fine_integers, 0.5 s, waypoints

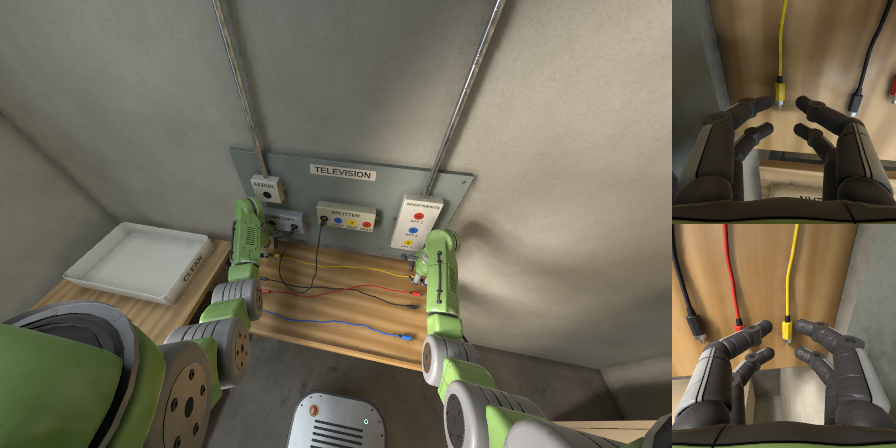R 585 -226 52, 13 2 -99, 99 1 13, 24, tips 18 -20 147, 18 20 146, -18 21 147, -18 -20 146. L 598 369 63, 8 -2 -100, -100 3 -9, 24, tips 19 20 146, 18 -20 146, -18 -20 147, -18 20 147. Base. Head 9 48. Camera 112 14 824, 66 11 -75, 16 -99 0
58491,-22568,5172,21514,21710,1688,2399,1845,-1987,14654,1842,2012,14643,-1842,2059,14666,-1842,-2010,14643,59831,36879,6252,-21542,22228,-1176,2434,1867,2003,14647,1842,-2030,14648,-1842,-2034,14681,-1842,2035,14666,0,0,0,1588,8390

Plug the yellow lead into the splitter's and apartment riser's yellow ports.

59375,-21698,1110,21740,21343,1744,2437,1849,-1987,14659,1842,2004,14648,-1842,2030,14657,-1842,-2021,14627,60589,34067,1721,-21674,22175,-1285,2437,1866,2049,14644,1842,-2029,14642,-1842,-2078,14717,-1842,2022,14717,-10,-2,1,1606,8368
